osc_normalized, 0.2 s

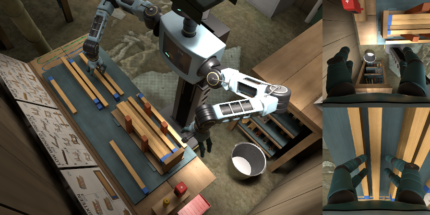R 381 -377 91, 0 0 -100, 100 0 0, 38, tips 19 -27 131, 19 27 131, -19 27 131, -19 -27 131. L 332 380 372, 0 0 -100, -5 -100 0, 112, tips 19 66 131, 19 -66 131, -19 -66 131, -19 66 131. Base. Camera 764 591 1414, -35 -35 -87, -77 64 5

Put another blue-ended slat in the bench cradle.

[0.000, -0.001, -0.047, 0.000, 0.000, 0.000, 0.32, 0.000, 0.000, 0.000, 0.000, 0.000, 0.000, 0.000, 0.000, 0.000, 0.000, 0.000, 0.000, 0.000, 0.000, 0.000, 0.000, 0.000, 0.000, -1.00, 0.000, 0.000, 0.000, 0.000, 0.000, 0.000, 0.000, 0.000, 0.000, 0.000, 0.000, 0.000, 0.000, 0.000, 0.000]
